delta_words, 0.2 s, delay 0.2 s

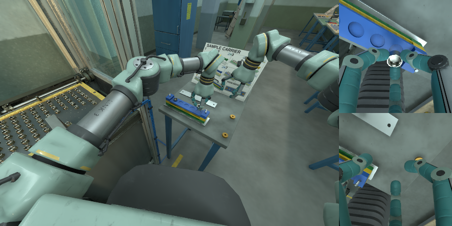R 329 372 493, -12 99 8, 79 14 -59, 48, tips 0 -47 147, 21 12 147, -21 13 146. L 163 428 449, 0 100 0, 92 0 40, 21, tips 0 17 146, 17 -10 147, -15 -10 147. Base. Head 8 47. Camera 532, 0 74 68, 100 0 0

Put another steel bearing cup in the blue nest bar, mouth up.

R right 0 open 1t500500500i500500499m500500500 L right 2 down 12 near 2 close 15t500494497i493505497m508504496 B500500500 E499500
